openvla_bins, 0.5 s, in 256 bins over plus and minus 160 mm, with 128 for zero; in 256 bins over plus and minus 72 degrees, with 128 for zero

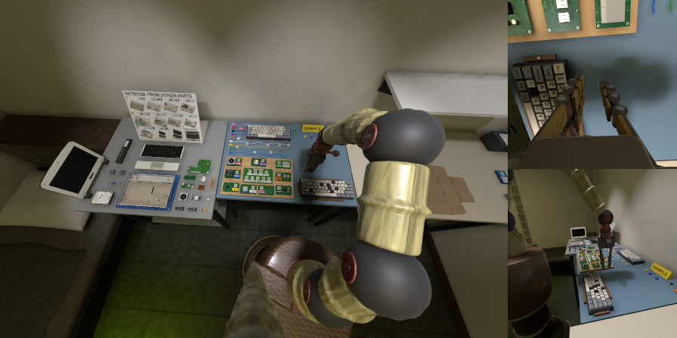R 308 -9 948, 0 45 89, 9 -89 45, 26. Base. Camera 919, 0 -45 -89

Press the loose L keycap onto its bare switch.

88 45 169 128 130 132 50 128 128 128
